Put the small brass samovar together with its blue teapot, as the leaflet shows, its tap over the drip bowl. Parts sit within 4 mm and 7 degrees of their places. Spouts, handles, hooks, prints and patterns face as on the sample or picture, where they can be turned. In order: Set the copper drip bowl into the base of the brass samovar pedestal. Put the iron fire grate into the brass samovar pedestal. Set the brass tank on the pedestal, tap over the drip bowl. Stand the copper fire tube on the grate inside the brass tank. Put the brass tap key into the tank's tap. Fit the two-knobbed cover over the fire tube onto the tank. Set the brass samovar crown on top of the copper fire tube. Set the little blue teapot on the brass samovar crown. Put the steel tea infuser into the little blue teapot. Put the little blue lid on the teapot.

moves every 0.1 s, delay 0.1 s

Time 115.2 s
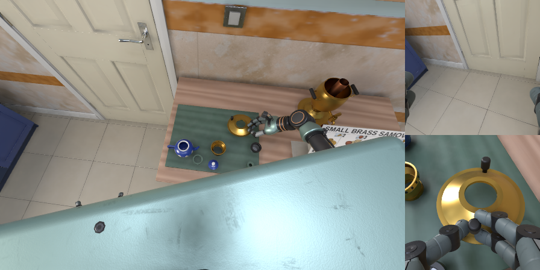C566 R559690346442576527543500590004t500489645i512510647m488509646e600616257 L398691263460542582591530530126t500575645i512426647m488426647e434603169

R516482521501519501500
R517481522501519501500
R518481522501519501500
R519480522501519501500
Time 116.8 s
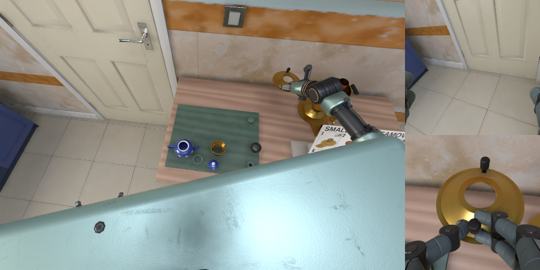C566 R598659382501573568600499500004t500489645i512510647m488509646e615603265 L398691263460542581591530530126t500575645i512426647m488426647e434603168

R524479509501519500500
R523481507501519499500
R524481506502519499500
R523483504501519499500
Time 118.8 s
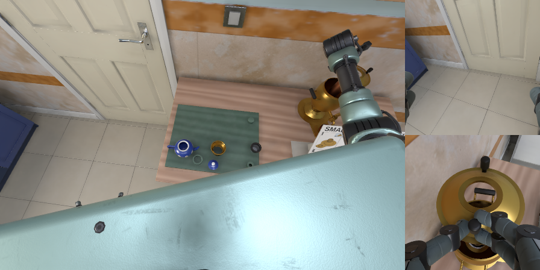C566 R647641385568570522532498405004t500489645i512510647m488509646e602601292 L398691262460542581591530530126t500575645i512426647m488426647e434603168

hold
hold
hold
R498497499
R498496498
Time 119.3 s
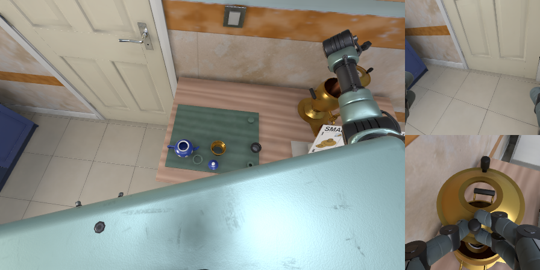C566 R647641385568570522532498405004t500489645i512510647m488509646e602601292 L398691262460542581591530530126t500575645i512426647m488426647e434603168

hold
hold
hold
R491503496501501499500
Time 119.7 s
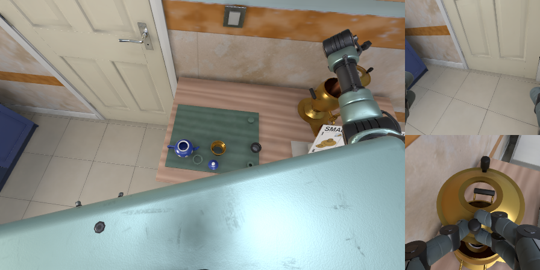C566 R647641385568570522532498405004t500489645i512510647m488509646e602601292 L398691263460542581591530530126t500575645i512426647m488426647e434603168

R484509493
R487514494
R494516497
R498516498
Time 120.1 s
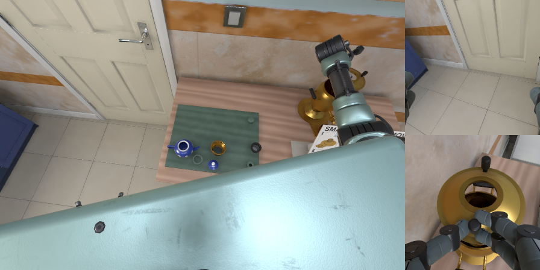C566 R643644383569569522532498405004t500489645i512510647m488509646e600604291 L398691262460542581591530530126t500575645i512426647m488426647e434603168

R499513499501500499500
R499510499
R500508498
R499508498
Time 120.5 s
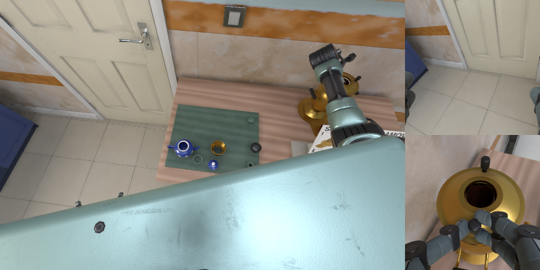C566 R642652383569569522531499405004t500489645i512510647m488509646e597606291 L398691262460542581591530530126t500575645i512426647m488426647e434603168

R499507499
R499507499
R499508499
R499507499
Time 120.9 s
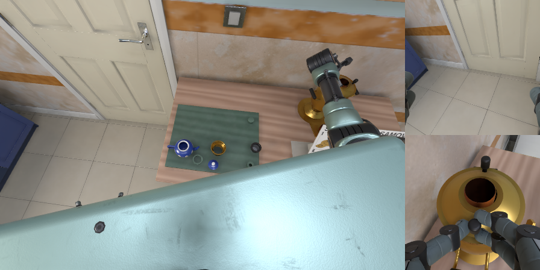C566 R642657383569569522531499405004t500489645i512510647m488509646e596607291 L398691263460542581591530530126t500575645i512426647m488426647e434603168

R499506498
R499503498
hold
hold
